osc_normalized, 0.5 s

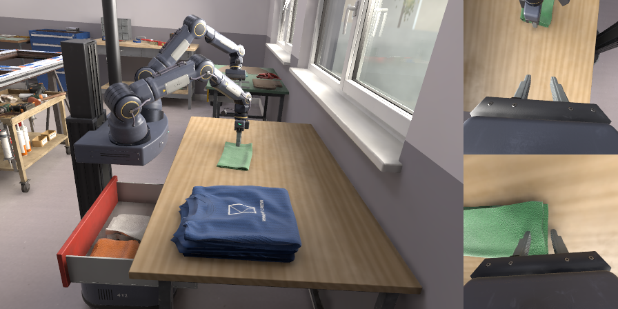R 515 137 818, -2 -14 -99, 12 98 -14, 41. L 486 397 1011, -1 -42 -91, -100 2 0, 40. Base. Camera 424 -1348 1421, 4 91 -41, 100 -1 7

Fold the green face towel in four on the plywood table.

[-0.005, -0.029, -0.002, -0.028, 0.000, -0.001, 0.61, 0.000, 0.000, 0.000, 0.000, 0.000, 0.000, 0.27, 0.000, 0.000, 0.000]
